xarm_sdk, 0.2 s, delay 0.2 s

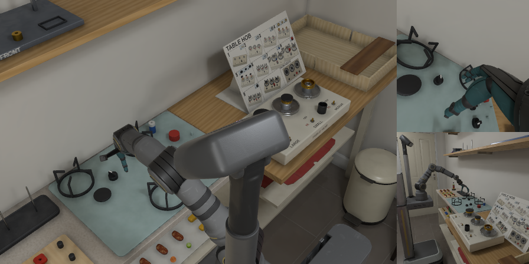R 600 -45 137, 2 0 -100, 90 -43 2, 76, tips 12 -5 105, 18 83 105, 4 83 105. Base. Camera -307 494 1159, 53 -53 -66, -72 -69 -3
arm.set_servo_cartesian([599.9, -45.3, 137.3, 179.1, -0.3, 64.5])
arm.set_gripper_position(800)
arm.move_thumb(12.2, -5.2, 104.8)
arm.move_index(18.1, 83.1, 105.3)
arm.move_middle(3.6, 83.4, 105.1)
base.move(0.0, 0.0, 0.0)

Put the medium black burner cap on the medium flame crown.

arm.set_servo_cartesian([599.5, -45.9, 137.5, 179.1, -0.3, 64.5])
arm.set_gripper_position(803)
arm.move_thumb(12.3, -5.3, 104.9)
arm.move_index(18.2, 83.1, 105.3)
arm.move_middle(3.7, 83.6, 105.1)
base.move(16.0, 61.8, 0.0)
